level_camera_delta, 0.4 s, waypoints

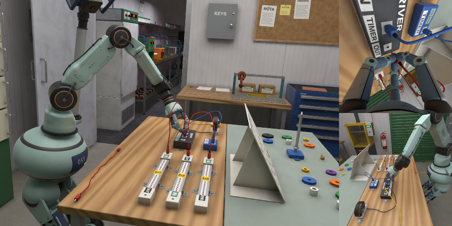R 90 468 1492, 46 79 -40, 59 -61 -52, 5, tips 0 -7 144, 11 3 146, -12 4 145. Base. Camera 561, 1 25 97, 100 -5 0

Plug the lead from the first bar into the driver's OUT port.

R501516502504500499495t500505497i478495487m521495487
